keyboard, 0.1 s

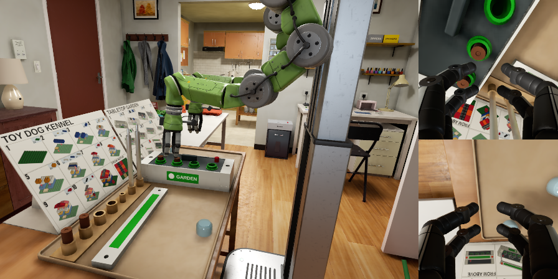R -64 326 1254, 0 100 0, -25 0 -97, 24, tips 18 -20 146, 18 20 147, -18 20 147, -18 -20 146. L -139 318 874, -10 99 -2, 27 0 -96, 34, tips 19 25 146, 18 -25 147, -18 -22 145, -18 22 145. Base. Camera 453, 1 29 96, 100 -3 0

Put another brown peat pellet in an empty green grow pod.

L> a6 r1 s22 j1 middle 0 -1 0 ring 0 1 0
